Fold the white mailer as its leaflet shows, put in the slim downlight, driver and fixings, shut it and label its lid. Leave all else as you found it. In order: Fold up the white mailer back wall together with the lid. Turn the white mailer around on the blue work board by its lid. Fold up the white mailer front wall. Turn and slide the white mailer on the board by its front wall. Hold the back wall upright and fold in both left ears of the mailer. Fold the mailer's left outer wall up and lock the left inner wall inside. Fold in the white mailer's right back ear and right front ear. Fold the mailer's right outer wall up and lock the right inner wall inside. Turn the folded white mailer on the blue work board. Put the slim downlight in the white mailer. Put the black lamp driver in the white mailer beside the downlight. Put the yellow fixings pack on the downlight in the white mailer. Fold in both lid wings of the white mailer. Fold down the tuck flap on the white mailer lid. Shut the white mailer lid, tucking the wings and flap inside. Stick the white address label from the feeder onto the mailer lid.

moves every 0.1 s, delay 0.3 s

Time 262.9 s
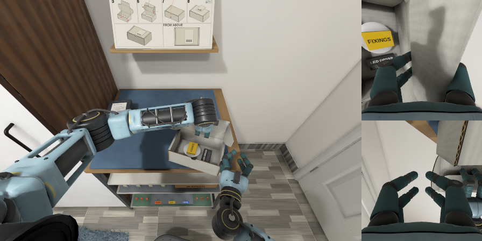C549 R548628318537513592408497538014t519485631i519515631m481515631r481486631e588616221 L523626354516585550524447581025t518523631i519482630m481481630r481521630e439582311 E514548

Lr500501500
hold
hold
hold
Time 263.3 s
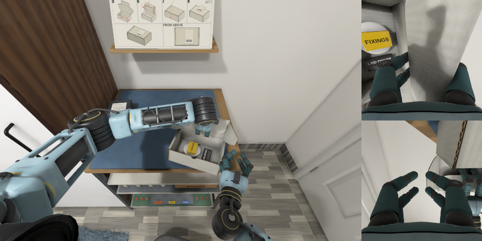C549 R548628317537512592408497538014t519485631i519515631m481515631r481486631e588616221 L523626355516585551524447581028t518524631i519479630m481478631r481523631e439582312 E514548

L498501498
L497500494
L496500491t500502500i500499500m500498500r500501500
L496499491t500504500i500496500m500496500r500504500
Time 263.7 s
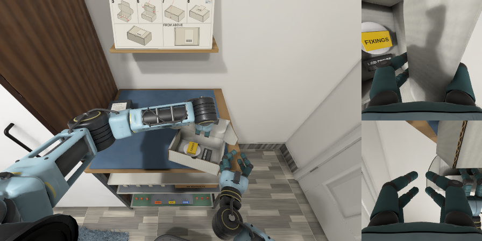C549 R548628317537512592408497538014t519485631i519515631m481515631r481486631e588616221 L523626355516585551524447581030t518524631i519478630m481477631r481524631e439582312 E514548

L496499491t500507500i500492500m500493500r500508500
L496499490t500521500i500478500m500479500r500522500
L495498489499500500500t500530499i500468499m500470499r500527499
L495498489497501501500t500523499i500476500m500476499r500519500
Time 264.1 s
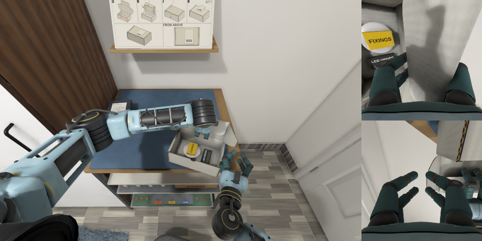C549 R548628317537512592408497538014t519485631i519515631m481515631r481486631e588616221 L522626352516584551524447581034t518526631i519476630m481475631r481525631e438583311 E514548

L495497490493502503500t500507500i500490500m500484499r500509500
L496497492490502504500t500497500i500500501m500494499r500502500
L496496493488502505500i500502500m500502501
L496496494487502505500t500498500i500502500m500505501
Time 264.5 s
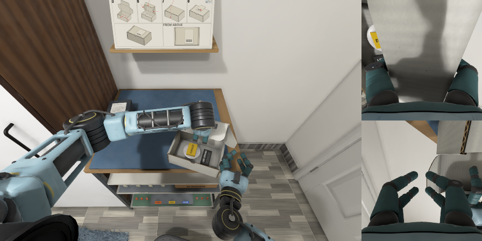C549 R548628317537513592408497538014t519485631i519515631m481515631r481486631e588616221 L521625349516585550525448582088t518554631i519449631m481449631r481549631e436583311 E514548

L496496494486502505500m500505501
L497496493486502505500
L497496493487501505500m500502500
L497495493487500505500
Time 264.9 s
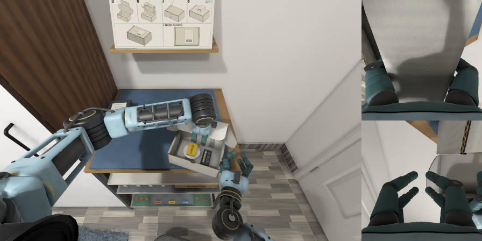C549 R548628317537513592408497538014t519485631i519515631m481515631r481486631e588616221 L519624346513592538529460587086t518551631i519449631m481446631r481551631e437581312 E514548

L498495494487500505500
L498495494486500505500
L498495494486500505500
L497494494487500505500
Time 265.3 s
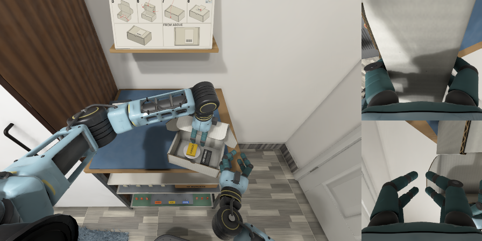C549 R548628317537513592408497538014t519485631i519515631m481515631r481486631e588616221 L518623344507597522532477592085t518551631i519449631m481449631r481551631e441580312 E514548

L498494494487500505500
L498495495488500504500
L499497496491500503500
hold
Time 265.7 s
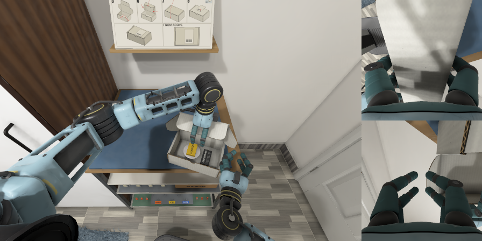C549 R548628317537513592408497538014t519485631i519515631m481515631r481486631e588616221 L517622341501600505533495594085t518551631i519449631m481449631r481551631e445578313 E514548

hold
L499499499
hold
R500499499499498500500t500493500i500506500m500506500r500493500 L499496499t500493500i500506500m500506500r500494500
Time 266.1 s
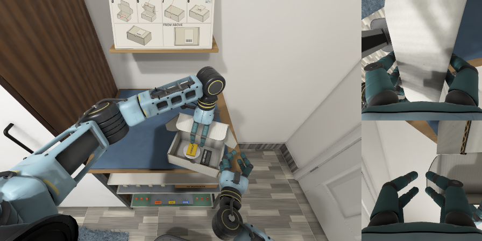C549 R548628317537513592408497538014t519485631i519515631m481515631r481486631e588616221 L517620340497600493533508594085t518551631i519449631m481449631r481551631e449576313 E514548

R502495501492489498500t500489500i500511500m500511500r500488500 L499483499t500487500i500512500m500512500r500488500
R504491503485478496500 L499467498t500487500i500512500m500512500r500488500e497477506
R505487504481469495500 L498454497t500501500i500499500m500512500r500488500e495463509
R505485504481465495500t500498500 L496446498501499499500t500494500i500509500r500491500e492452510
R504484504482464495500 L492438500505493493500t500481498i500529496m500526496r500473496e477451508
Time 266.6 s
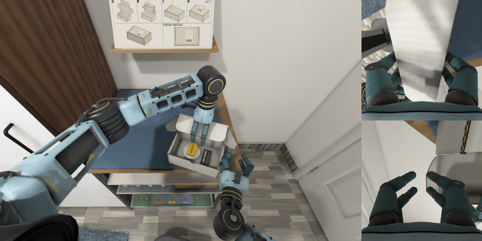C549 R548628317534515593406499535024t519479631i519520631m481520631r481480631e591615220 L517619340497600493533508594075t518545631i519454631m481454631r481546631e449576313 E514548

R503484504483466496500 L485435502510486486500t500469493i500546486m500543486r500456486e461460505
R502487503489477497500 L471443502514478478500t500472492i500543484m500542484r500456484
L457461503515473472500t500471488i500535480m500536480r500464480
L444487503514473468500t500512505i500478508m500480508r500520508
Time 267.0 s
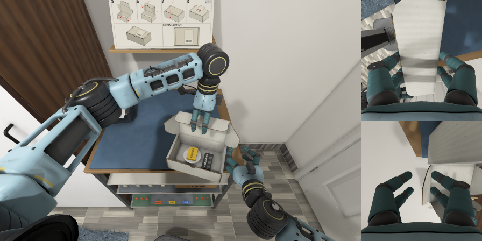C549 R549625319498536593401509495035t519474631i519526631m481526631r481474631e609598221 L516601340500600495531504595056t518536631i519464631m481465631r481537631e445562316 E514548

R499499500499499500500 L455501502509481476500i500473511
Li500475510m500480507
Lt500506502
hold
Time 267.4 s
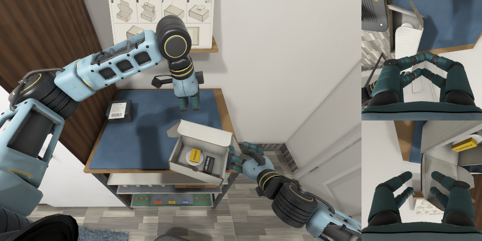C549 R549621320481545587404510474036t519474631i519526631m481526631r481474631e617586222 L504586342528594517500482598000t519511626i519499621m481494624r481507624e418559313 E514548

R501500499
hold
hold
L487505499502496494500
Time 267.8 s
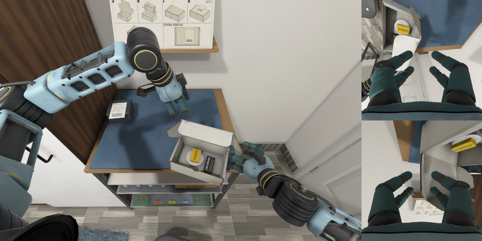C549 R550621320480545587404510473036t519474631i519526631m481526631r481474631e617586223 L499587342537590523490479597036t518526631i519475631m481475631r481525631e409562308 E514548

R499499499 L476511500504491488500
L467516500506488483500
L465516499506488482500
R498499498 L465516499506488482500
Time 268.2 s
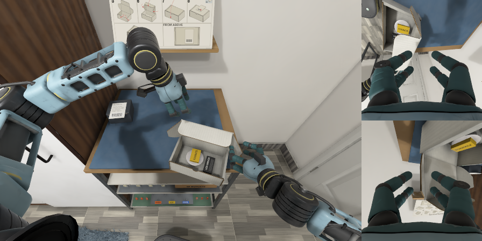C549 R549621320480545587404510473036t519474631i519526631m481526631r481474631e617586223 L498587342538589524489479597036t518526631i519474631m481474631r481526631e408562308 E514548

L467520500506487482500
L473536502506485475500
L478553504506483469500
L485562502505486470500
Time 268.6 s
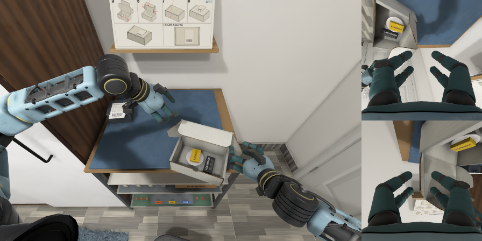C549 R549621320480545587404510473036t519474631i519526631m481526631r481474631e618586223 L487593343551578537470476592036t518526631i519474631m481474631r481526631e390564293 E514548

L490563499504491476500
L496551497502495484500
L499531497
hold
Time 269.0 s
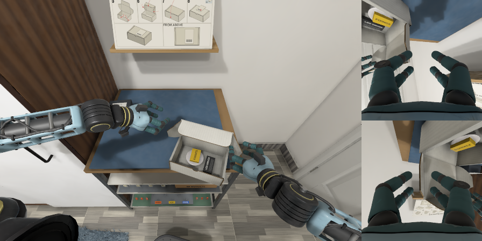C549 R549621320480545587404510473036t519474631i519526631m481526631r481474631e618586223 L478608346564555554445483582036t518526631i519474631m481474631r481526631e379563277 E514548

hold
L500500499
L500500499500500500500
hold
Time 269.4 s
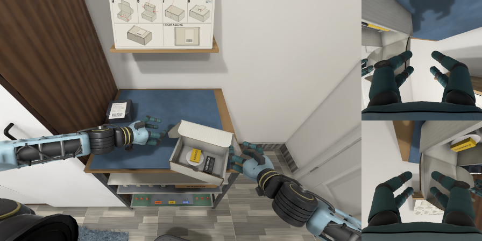C549 R549621320480545587404510473036t519474631i519526631m481526631r481474631e618586223 L477621345569545557440490580036t518526631i519474631m481474631r481526631e380568275 E514548

hold
Lm500499500
hold
R501500499 L501500499
Lm500499501
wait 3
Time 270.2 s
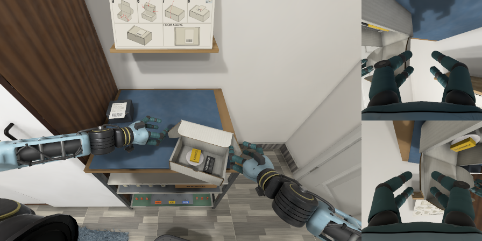C549 R549621320480545587404510473036t519474631i519526631m481526631r481474631e618586223 L477621345569545557440490579036t518526631i519474631m481474631r481526631e380568275 E514548

R500499499 L497498499m500499500
L493496498
L489493494
L488492488m500500499
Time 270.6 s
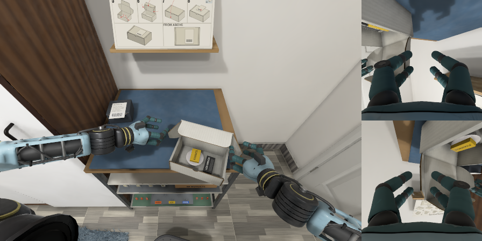C549 R549621320480545587404510473036t519474631i519526631m481526631r481474631e618586223 L477621345569545557440490579036t518526631i519474631m481474632r481526631e380568275 E514548

L497496482501500499500
L508503479502500499500m500501500
L517507481502500499500
L519508485502500499500
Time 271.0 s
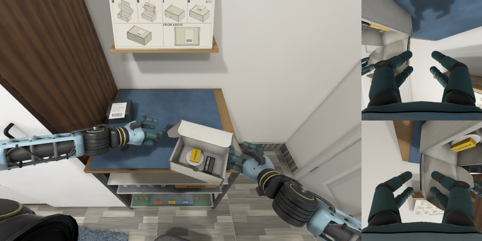C549 R549621320480545587404510473036t519474631i519526631m481526631r481474631e618586223 L474619343568545557440490579036t518526631i519474631m481473631r481526631e378564273 E514548

L513506491
L506503495
hold
hold
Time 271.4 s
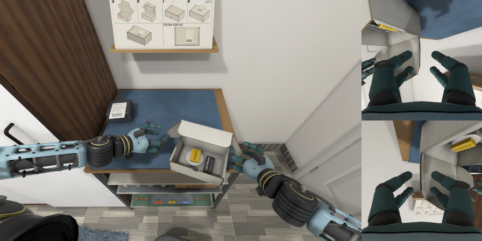C549 R549621320480545587404510473036t519474631i519526631m481526631r481474631e618586223 L479622337569543558440489579036t518526631i519474631m481474631r481526631e378567273 E514548

hold
R500504500501499499500t500505500i500496500m500496500r500504500 L505503503500501500500t500495500i500505500m500506500r500495500
R499508502501497499500 L511507508500503501500
R499511502501496499500t500505500i500496500m500496500r500504500 L516509511500504501500t500495500i500505500m500506500r500495500
R499511503501496499500t500505500i500496500m500496500r500504500 L517509512500505501500t500495500i500505500m500506500r500495500
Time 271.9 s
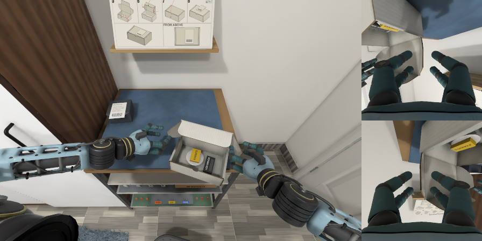C549 R549621320480545587404510473035t519474631i519526631m481526631r481474631e618586223 L480622336569543558440489579036t518526631i519474631m481474631r481526631e379569273 E514548

R499511502501496499500t500505500i500496500m500496500r500504500 L517509512500505501500t500495500i500505500m500506500r500495500
R498510502501496499500t500505500i500496500m500496500r500504500 L515508511501505501500t500495500i500505500m500506500r500495500
R499507500t500505500i500496500m500496500r500504500 L510506507t500495500i500505500m500506500r500495500
Rt500505500i500496500m500496500r500504500 Lt500495500i500505500m500506500r500495500
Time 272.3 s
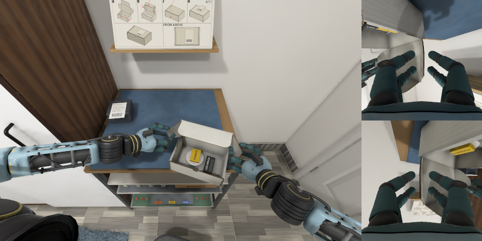C549 R549625322477544587406511469024t519481631i519521631m481521631r481479631e617587223 L485625340571543555444489582023t518519631i519480631m481482631r481520631e382574276 E514548

Rt500505500i500496500m500496500r500504500 Lt500495500i500505500m500506500r500495500
Rt500505500i500496500m500496500r500504500 Lt500495500i500505500m500506500r500495500
Rt500505500i500496500m500496500r500504500 Lt500495500i500505500m500506500r500495500
Rt500505500i500496500m500496500r500504500 L500499499t500495500i500505500r500495500
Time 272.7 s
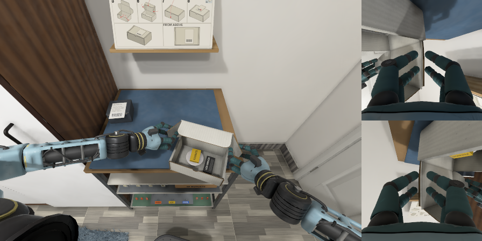C549 R548627322475544586407512467013t519487631i519516631m481516631r481483631e617588223 L489627343573543552447488584011t518513631i519486631m481489631r481514631e385577280 E514548

Rt500505500i500496501m500496501r500504501 Lt500500499i500505500m500501500r500495500
Rt500499500i500496501m500496501r500504501 Lt500499500i500503500m500503499r500499500
Rt500498500i500496500m500495500r500504500 Lt500488494i500516491m500520489r500483491
Ri500500499m500494500r500505500 Lt500477487i500530479m500534476r500468478
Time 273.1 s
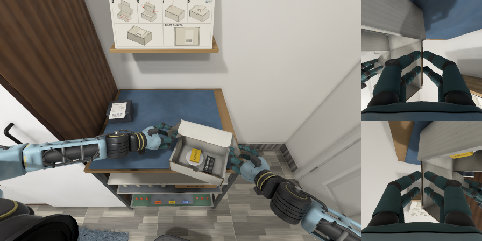C549 R549627322475544586407512467003t519493631i519512631m481512631r481488631e617588223 L489627343573544553447488584001t518508632i519491631m481492632r481509631e385577280 E514548

Rt500502499i500498499m500498499r500502499 Lt500471480i500538467m500542464r500460466
Rt500514494i500482491m500482491r500518491 Li500537469m500541465r500461467
R499500500t500524486i500467479m500468477r500532478 L500499499500499500500
R497499502500505501500t500528481i500460468m500460466r500539467 L502499500499494499500t500473482
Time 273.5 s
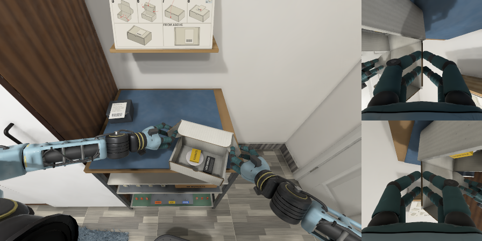C549 R548627322475544586407512467002t519491631i519510631m481508632r481491632e617588223 L489627343573544553447488584000t518507630i519494630m481495631r481507631e385577280 E514548

R495497505500511502500t500527481 L504497502499489498500i500537469
R494497510501515503500r500538468 L506497505498485497500
R494497514501517503500 L507497509498484497500
R494499516501517503500 L507498512498483497500
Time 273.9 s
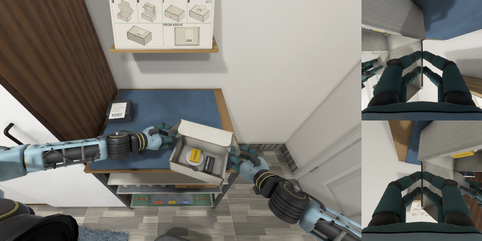C549 R548627323477544587405512470000t519495630i519507630m481506631r481494630e616589223 L489627343571544555444488582000t518506630i519494630m481495631r481507630e385578280 E514548

R494499516500517503500 L508499513498483497500e518528501
R494499517501517503500 L508499513499483497500
R495499517501517503500 L508499512499483497500
R495499518501517503500 L508499512499483497500
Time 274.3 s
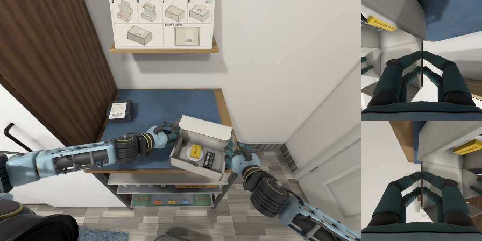C549 R546627328494543590401508489000t519495630i519507630m481506631r481494630e609598228 L491627347561543567429492570000t518507630i519494630m481495631r481507630e389585280 E514548

R495499518501517503500 L509499513499483497500
R494499519501517503500 L509499513499483497500
R494500519502517503500 L509500513499484497500
R494501518503516503500 L509500513500484497500
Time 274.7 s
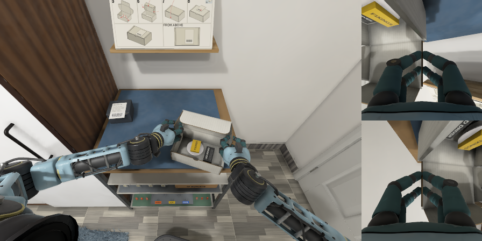C549 R545627334510543590401504509000t519495630i519507630m481506631r481494630e599607234 L494627352547543577416496554000t518507630i519495630m481495631r481507630e396595281 E514548

R495502515504515502500 L508502512502485496500
R496505510507512500500 L505505507506488495500
R496508504511508498500 L502508502510493494500
R497509498514504496500i500462467m500462467r500537469 L499509496514496494500
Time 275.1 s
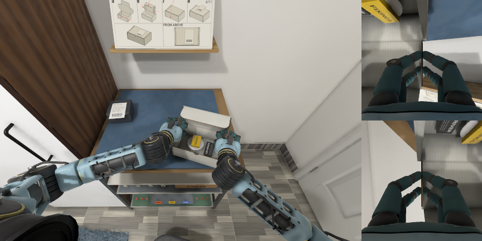C549 R543627341527542587404501529000t519495630i519507630m481506631r481494630e586613242 L497627358533542585407499537000t518507630i519495630m481495631r481507630e406603282 E514548

R498510494516501495500 L498510493515498494500
R498511492516500495500 L498511492516499494500
R498512492516500495500 L498511493516500494500
R498512493517500495500 L498511493516500494500
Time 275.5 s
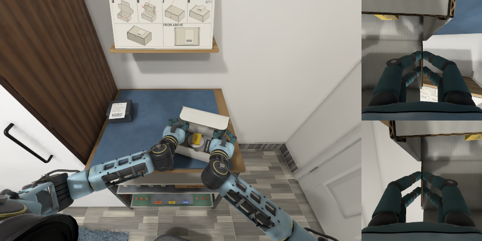C549 R542630343536530588407499538000t519494630i519506630m481506631r481494630e579616244 L497630359528529592404501528000t518507630i519495630m481495631r481507630e412609279 E514548

R498512494516500495500 L498511494515500494500
R499508495511500497500 L499508495510500496500
R500504497
R500501498502500500500 L500500498502500499500
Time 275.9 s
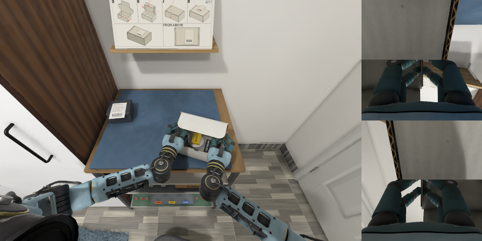C549 R541633341537509592407498538000t519494630i519506630m481506631r481494630e578617241 L497633357529509595404502529000t518507630i519495630m481495631r481507630e413612273 E514548

hold
hold
L500499499500500499500
hold
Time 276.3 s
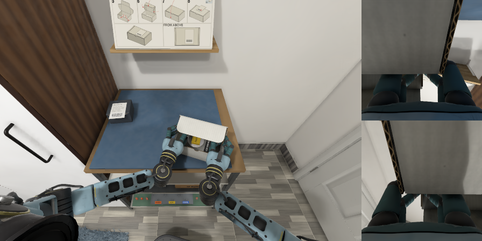C549 R541635340537502593407497537000t519494630i519506630m481506631r481494630e577617241 L497635356529502596404502529000t518507630i519495630m481495631r481507630e414614271 E514548

hold
Lt500479488i500530479m500533476r500469478
L500499497t500493496i500511494m500513493r500488494
L499498494t500501500i500499500m500499500r500501500
L497497489t500503500i500497500m500497500r500503500
L494495479t500504500i500495500m500495500r500504500
L490494470t500517500i500482500m500481499r500517500
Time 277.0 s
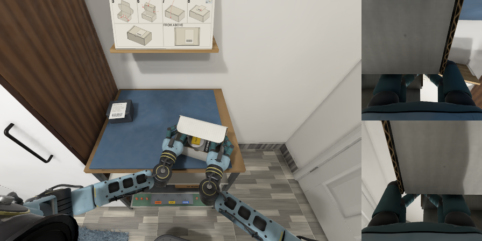C549 R541635340537502593407497537000t519494630i519506630m481506631r481494630e577617241 L496635356529502596404503529000t518508630i519494630m481494631r481508631e414614271 E514548

L482492462t500524499i500479500m500478499r500521499e474491485
L472490459t500520499i500483500m500483499r500516500e466484484
L463480463t500507500i500491500m500492500r500508500e458475486
L459468473500500502500t500498501e455465492
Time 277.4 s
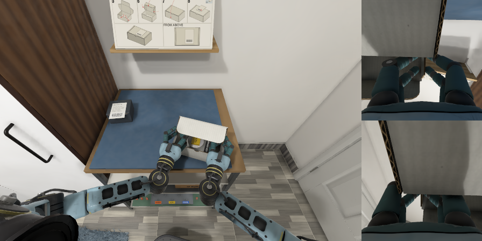C549 R541635340537502593407497537000t519494630i519506630m481506630r481494630e578617241 L494633348529502596404503529020t518520631i519483631m481483631r481518631e411613268 E514548

L469456495495502511500e459458507
L483451516490506521500e469456523
Re502499503 L498452533485509531500e483460539
L507458540482511537500e498467549
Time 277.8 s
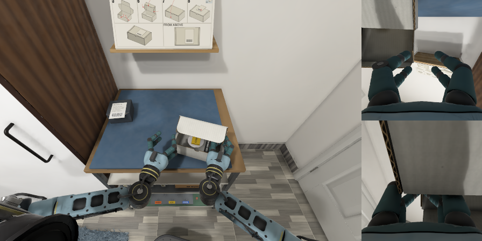C549 R541635341537502593407497537000t519494630i519506630m481506630r481494630e578617241 L481626337529504595404502529044t518531631i519471631m481471631r481529631e397605263 E514548

L512461543480512540500
L515464541479514540500
L521468535478516540500
L528472526477518538500
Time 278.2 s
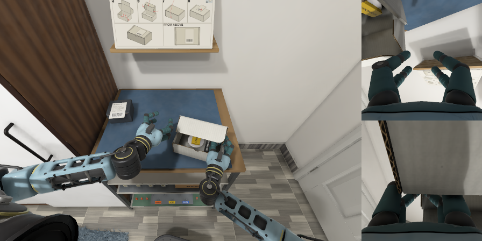C549 R541634341537502593407497537000t519494630i519506630m481506630r481494630e578617242 L480610349532532589412474540043t518530631i519471631m481470631r481529631e389590275 E514548

L540480513476523535500
L550486502476527531500
L555491496475530528500
L556494493475531526500
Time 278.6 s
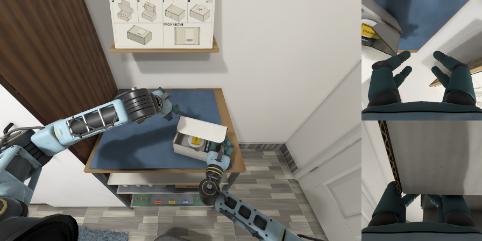C549 R541634340537502593407497537000t519494630i519506630m481506630r481494630e578617241 L487601361523567570441452565043t518530631i519471631m481470631r481529631e402584296 E514548

L553499488474532524500
L547506483473532521500
L539516475472533518500
L531523470473532515500
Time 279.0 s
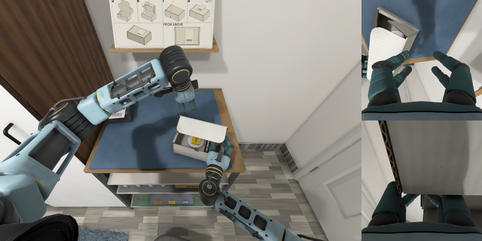C549 R541634340537502593407497537000t519494630i519506630m481506630r481494630e578617241 L505599360514591538485464592043t518530631i519471631m481471631r481530631e427576312 E514548

L519519476482522509500
L508509487491511504500
hold
hold
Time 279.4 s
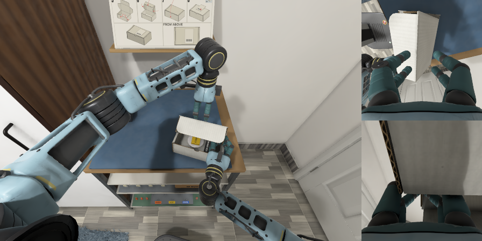C549 R541634340537502593407497537000t519494630i519506630m481506630r481494630e578617241 L519605350501600502528498596043t518530631i519471631m481471631r481530631e451569315 E514548

hold
L499500499
hold
L499503498
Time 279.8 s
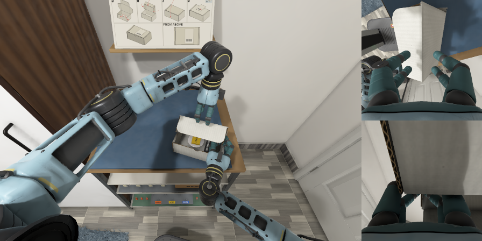C549 R541634340537502593407497537000t519494630i519506630m481506630r481494630e578617241 L520606349499600497534503594043t518530631i519471631m481471631r481530631e455568314 E514548

L499507497
L499512497e497502500
L499514497501499500500e496505499
Rt500527482i500462467m500461467r500537470 L499514497e496505499
L499515496
